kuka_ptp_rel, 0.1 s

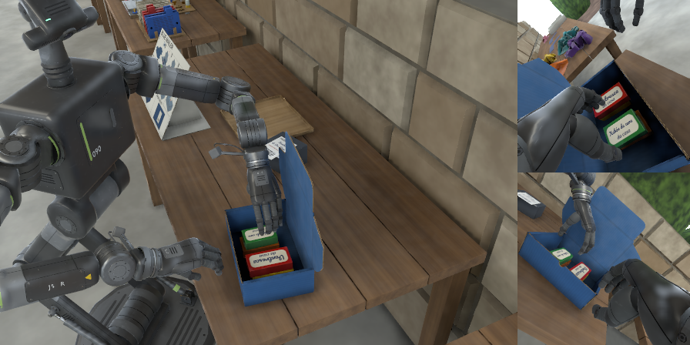R joints 73 79 -91 126 60 -14 16, 420 -200 151, 30 30 -91, 64 64 42, 31, tips 15 24 124, 21 70 125, 4 69 126, -12 70 121, -27 72 110. L joints 64 32 -68 101 66 -63 3, 474 27 116, 0 0 -100, -51 86 0, 83, tips 15 2 125, 21 -95 126, 4 -96 126, -12 -96 122, -28 -97 106. Torso joints 294. Base. Camera 810 -832 973, -28 74 -61, 95 31 -6

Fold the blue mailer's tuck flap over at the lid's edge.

R: GRIP(30.8)
L: PTP_REL {A1 0.21, A2 0.00, A3 0.16, A4 0.11, A5 0.19, A6 -0.28, A7 0.07}
L: GRIP(83.1)
